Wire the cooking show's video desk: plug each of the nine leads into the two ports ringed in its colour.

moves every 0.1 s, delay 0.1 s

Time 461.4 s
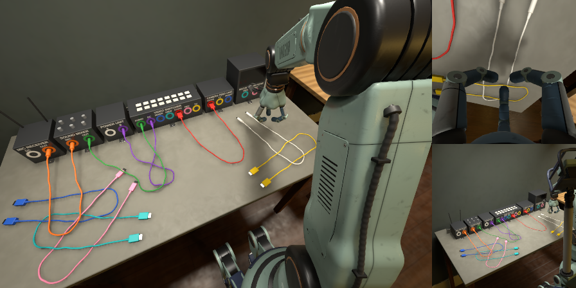C552 R558626379510599502593490536022t500481632i516510632m483510633e546521301

R556500480499524504500
R557501480499524504500
R556504481500522503500
R556508482500519502500
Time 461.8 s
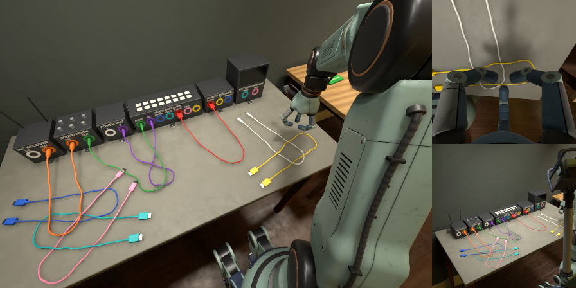C552 R585626369502600499600498496022t500481632i516510632m483510633e556520299

R551515486500512501500
R542522491500506501500
R529520495
R518513497
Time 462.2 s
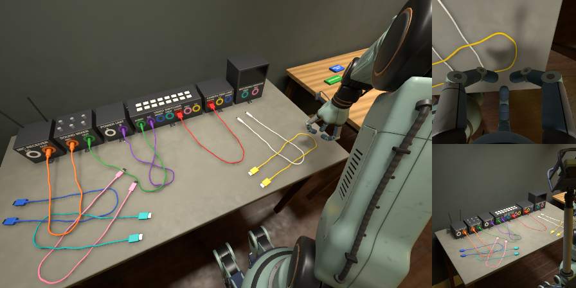C552 R604632364499600499598501480022t500481632i516510632m483510633e564522302

R508505499
R502502500
hold
R499500500
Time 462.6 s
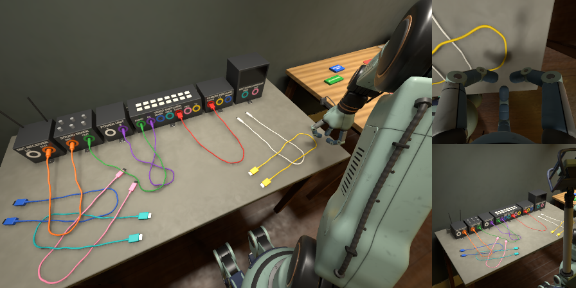C552 R609635363499600499598501479022t500481632i516510632m483510633e567524304

hold
hold
R501507503500497500500
R501516506500493500500
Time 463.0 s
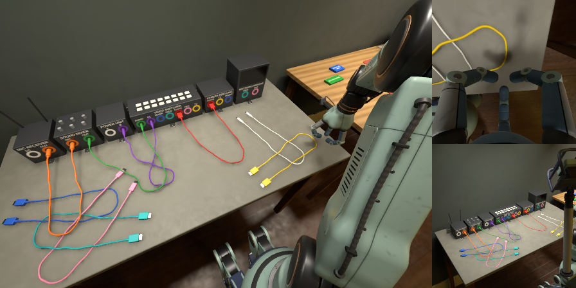C552 R609635363500600499598500480022t500481632i516510632m483510633e567524304

R501526508500491500500
R501530508501492500500
R501524505501495500500
R500514501
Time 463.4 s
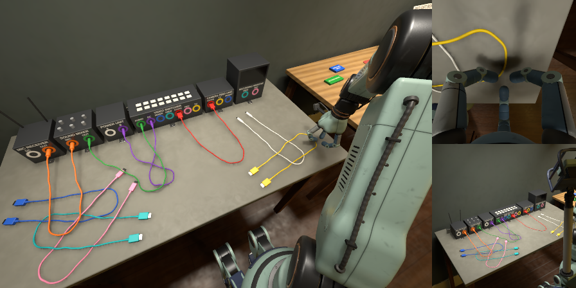C552 R609645366499600499600501491022t500481632i516510632m483510633e570529309

hold
R499501500
hold
hold
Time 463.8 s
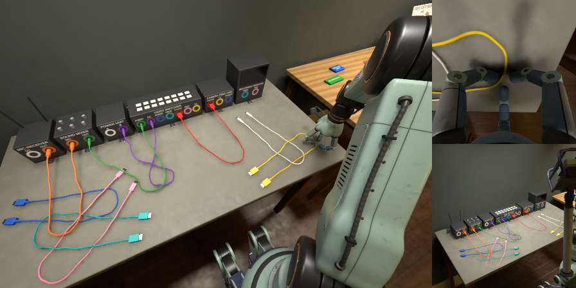C552 R609649366500600500600500492022t500481632i516510632m483510633e570531311

Rt500504500i496497500m504497500
R501501500
Rt500504500m504497500
Rt500504500i496498500m505498500
Rt500504500i496498500m504498500
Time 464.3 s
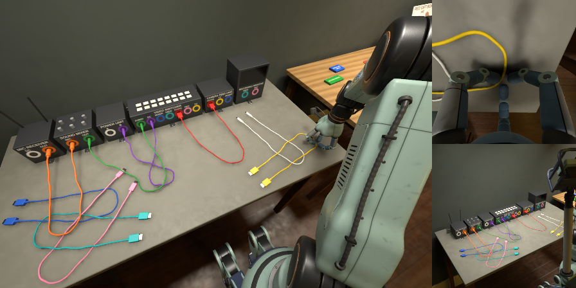C552 R609649366500600500600500492014t500485632i513507632m487507632e571531311

Rt500504500i496498500m504498500
Rt500504500i496498500m504498500
Rt500504500i496498500m504498500
Rt500505500i496498500m504497500
R499499500t500505500i495497500m505497500
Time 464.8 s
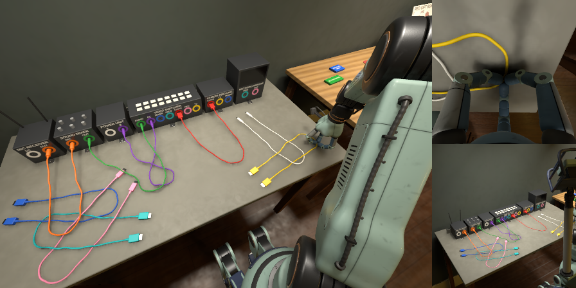C552 R609649366500600500600500492004t500489633i508505633m492505633e571531311

R499495500t500506499m505497499
R497489499t500503498i497498498m503498498
R491481495t500506495i493495494m507496494
R483474491t500508494i490494492m510494492
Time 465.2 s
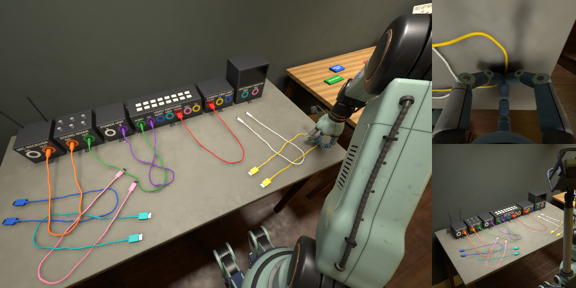C552 R609647366500600500600500492002t500491635i508505635m492505635e570529310

R474465487t500509494i489493492m511494492
R468457484m511494492
R465452482
R464451483
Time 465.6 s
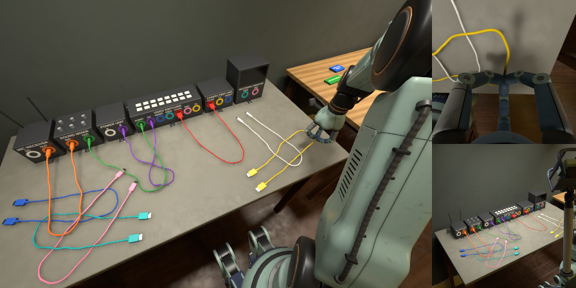C552 R598632361500600500600500492001t500492634i507505635m492504634e560520299

R463452486
R463452489
R462453494
R461455500
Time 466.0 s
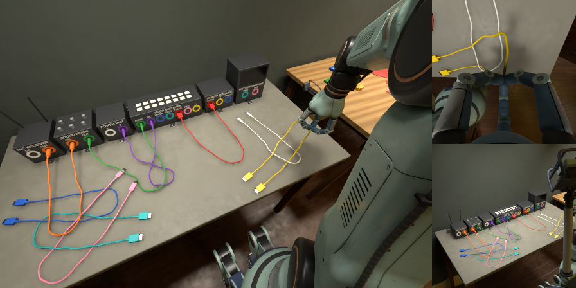C552 R582610355500600500600500492001t500492634i507505635m492504634e549511281

R460457506
R460457510
R460458512
R460459512
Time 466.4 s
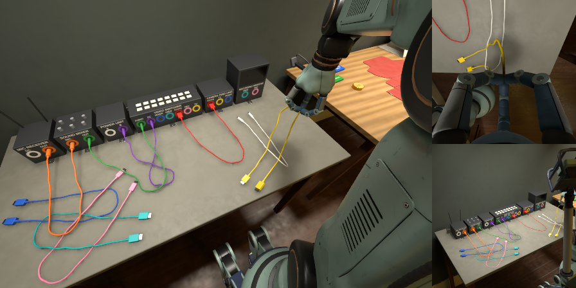C552 R565591356500600500600500492001t500492634i507505635m492504634e545509273

R460459512
R461460512i490494491
R465461511
R472463509
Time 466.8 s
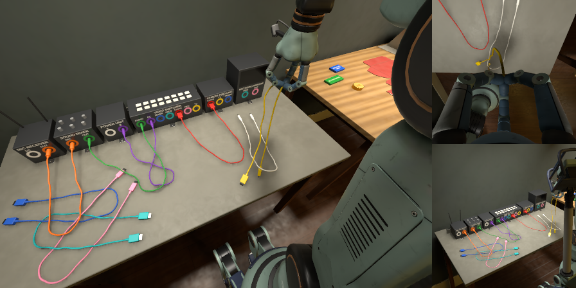C552 R547573362501600500600499493001t500492634i507505635m492505634e544509274

R481467506
R488470504
R491470503501500501500
R492468503503500501500
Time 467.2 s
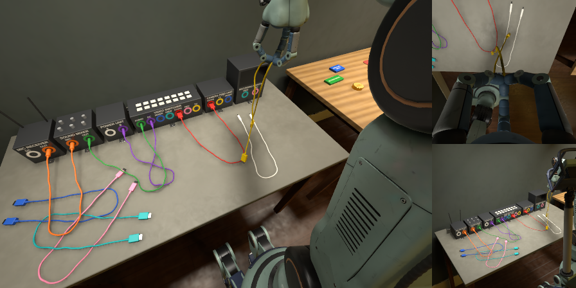C552 R538558365500600500600500493001t500492634i507505635m492505634e543511279

R495463502506500501500
R499461500509500501500
R501468499510500502500
R501480499509500502500
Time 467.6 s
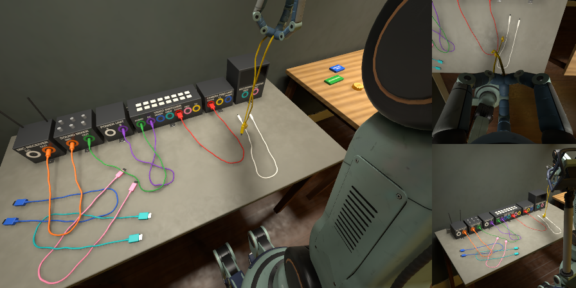C552 R536542366499600509600502493001t500492634i507505635m492505634e543511279

R500491500506500501500
hold
hold
R500500501
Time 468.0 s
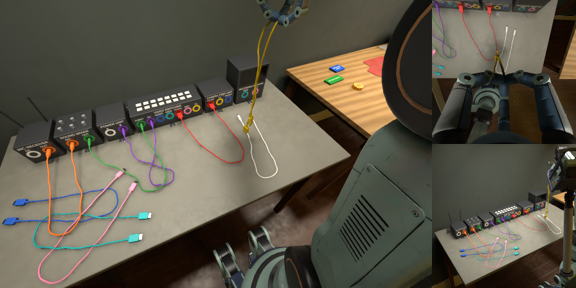C552 R536536366497598518600504493001t500492634i507505635m493505634e543510275

hold
hold
hold
hold
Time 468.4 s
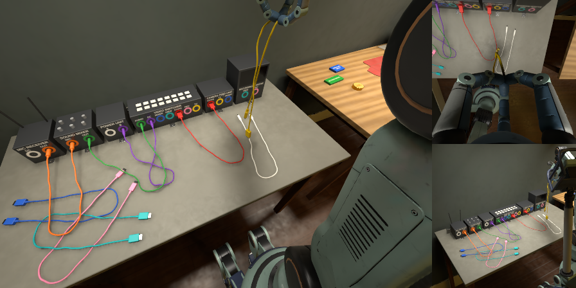C552 R536536366497598517600504493001t500492634i507505635m493505634e543510275

hold
hold
hold
hold
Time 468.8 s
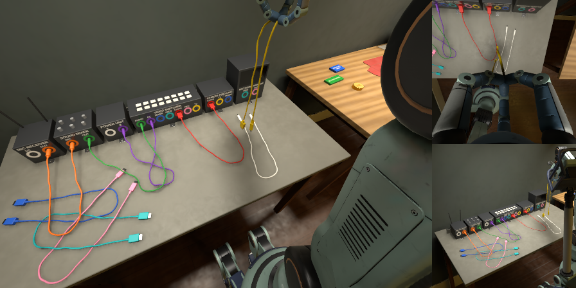C552 R536536366497598517600504493001t500492634i507505635m493505634e543510275

hold
hold
R496500499501500500500
R492500499503501501500
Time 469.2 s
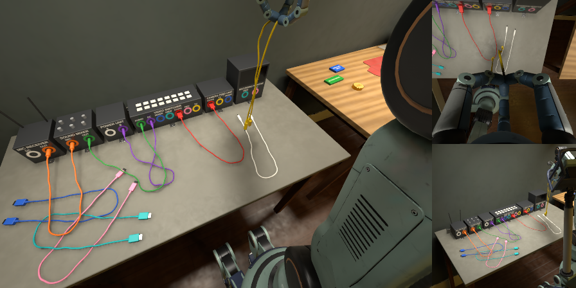C552 R536536366497598517600504493001t500492634i507505635m493505634e543510275

R484500498502502502500
R477500498500502502500
R471500498500502502500
R465500497500503502500
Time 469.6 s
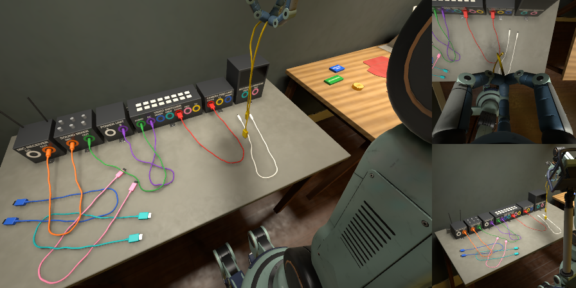C552 R529536366496598520599506491001t500492634i507505635m493505634e543509274

R459500496499504503500
R453500496499505504500
R446500496499505504500
R441500495499505504500
